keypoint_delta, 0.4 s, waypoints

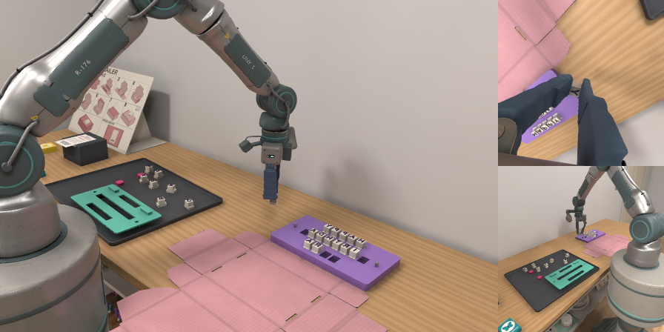R 67 513 1056, -1 100 0, 16 0 99, 16. Base. Camera 1371, 1 38 92, 100 -2 0

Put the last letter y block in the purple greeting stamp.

R567513461495499519507499480 B500500500
